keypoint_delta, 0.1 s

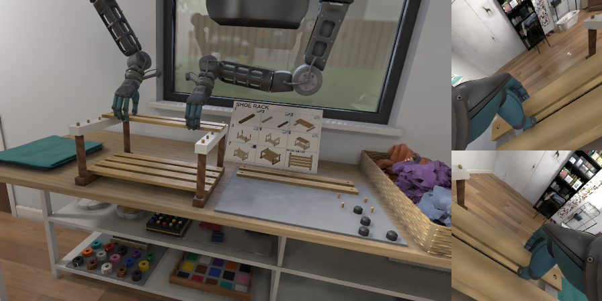R -344 208 972, 0 100 -1, -21 -1 -98, 39, tips 15 19 125, 21 74 126, 4 74 125, -12 73 122. L -99 208 919, -1 100 -1, 22 1 98, 39, tips 15 -19 125, 21 -73 125, 4 -73 125, -12 -73 121. Base. Camera 426, 2 31 95, 100 -8 0

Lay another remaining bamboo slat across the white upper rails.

R500500500501500505499500496t500497500i500502500m500501500r500504500 L500500500501501504499501496t500503500i500498500m500498500r500498500 B500500500
